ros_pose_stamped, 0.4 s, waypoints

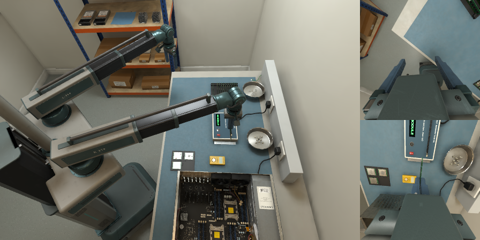R 696 -431 1027, 0 0 -100, 71 -70 0, 2. L 794 170 1027, 0 0 -100, 0 -100 0, 80. Camera 161 -771 1984, 32 48 -82, 75 -65 -8
right_pose: {position: {x: 0.6961, y: -0.4311, z: 1.0269}, orientation: {x: 0.923, y: 0.385, z: 0.001, w: 0.002}}
right_gripper: {position: 0.0022}
left_pose: {position: {x: 0.7938, y: 0.1696, z: 1.0270}, orientation: {x: -1.000, y: 0.000, z: 0.001, w: 0.001}}
left_gripper: {position: 0.0800}

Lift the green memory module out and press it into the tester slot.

right_pose: {position: {x: 0.8190, y: -0.3524, z: 1.0262}, orientation: {x: 0.923, y: 0.385, z: 0.003, w: 0.001}}
right_gripper: {position: 0.0003}
left_pose: {position: {x: 0.7939, y: 0.1697, z: 1.0269}, orientation: {x: -1.000, y: 0.000, z: 0.001, w: 0.000}}
